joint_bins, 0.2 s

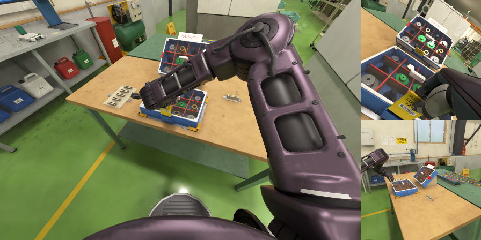R joints 113 1 -122 102 64 -74 134, 517 67 134, 17 9 -98, 91 -39 12, 0, tips 13 33 104, 20 43 106, 6 44 106, -9 36 47, -18 35 43. Torso joints 633. Base. Head 0 52. Camera 126 -1 527, 62 0 -79, 0 -100 0

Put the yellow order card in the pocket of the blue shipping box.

126 124 124 126 124 126 135 0 128 128 128 128 128 128 128 128 128 128 128 128 128 128 128 128 128 128 128 128 128
